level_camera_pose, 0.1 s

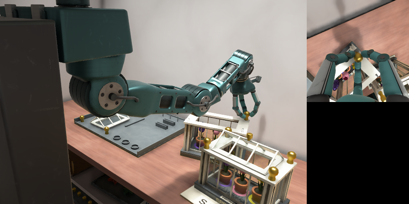R 392 387 962, 27 96 -10, -9 -7 -99, 19, tips 0 -17 152, 16 9 152, -15 9 152. Base. Camera 573, 1 34 94, 100 -2 0
R598597491527596490491493401019t500500500i500500500m500500500 B500500500

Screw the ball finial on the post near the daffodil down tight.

R598597491521596479450492414005t500508497i489494494m511494494
